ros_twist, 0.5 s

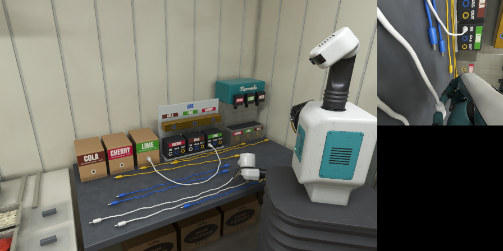R 178 -450 39, -56 -46 -69, 64 -77 -1, 4, tips 18 32 107, 18 59 108, 7 44 64, -10 41 57, -21 41 52. Base. Camera 297 786 753, 18 -92 -35, -98 -19 0

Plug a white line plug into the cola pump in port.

twist: {linear: {x: 0.160, y: -0.097, z: 0.091}, angular: {x: -0.06, y: 0.08, z: 0.59}}
gripper: {position: 0.000}
thumb: {thumb_x: 0.000, thumb_y: 0.000, thumb_z: 0.000}
index: {index_x: 0.000, index_y: 0.000, index_z: 0.000}
middle: {middle_x: 0.000, middle_y: 0.000, middle_z: 0.000}
ring: {ring_x: 0.001, ring_y: 0.002, ring_z: -0.002}
little: {little_x: 0.000, little_y: 0.000, little_z: 0.000}
cmd_vel: {linear: {x: 0.000, y: 0.000}, angular: {z: 0.000}}
